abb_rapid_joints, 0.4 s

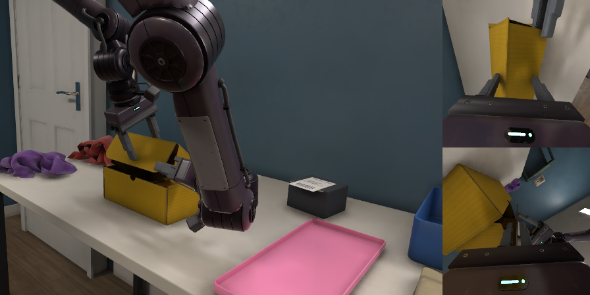R joints 37 14 -110 23 66 70 -54, 463 -27 131, 0 100 -1, -87 0 50, 14. L joints 82 24 -116 99 -54 -36 71, 490 71 162, 42 0 -91, -91 0 -42, 70. Torso joints 911. Base. Camera -38 -574 330, 78 60 -19, 62 -78 6
T_ROB_R: MoveAbsJ [37.3,14.2,-109.5,23.1,65.8,69.7,-53.6], vmax, fine, tool0;
T_ROB_R: g_MoveTo 13.7;
T_ROB_L: MoveAbsJ [81.7,23.6,-116.1,98.6,-53.7,-35.6,70.6], vmax, fine, tool0;
T_ROB_L: g_MoveTo 70.3;
Set_torso [910.6];
Set_base [0.0,0.0,0.0];

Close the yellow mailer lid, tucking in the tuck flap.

T_ROB_R: MoveAbsJ [39.4,12.4,-124.0,13.6,75.0,57.0,-63.5], vmax, fine, tool0;
T_ROB_L: MoveAbsJ [81.8,23.6,-116.2,98.7,-53.7,-35.8,70.6], vmax, fine, tool0;
T_ROB_L: g_MoveTo 70.2;
Set_torso [909.3];
